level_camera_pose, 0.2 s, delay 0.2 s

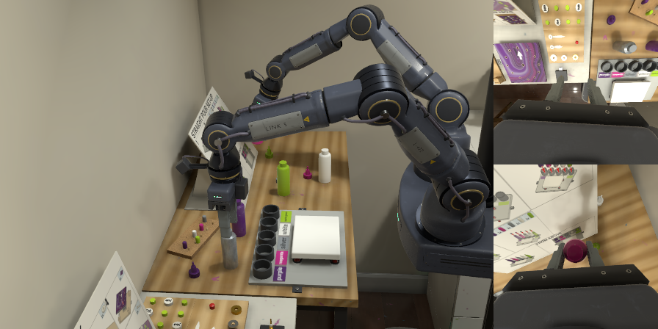R -12 785 1750, -37 91 19, 45 0 89, 40. L -77 689 1002, 0 100 1, 24 -1 97, 45. Base. Camera 951, -3 48 88, 100 6 0
R497696688463591519545500589040 L481672501500600501524499597045 B500500500

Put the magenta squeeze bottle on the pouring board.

R497696661464591518545500589000
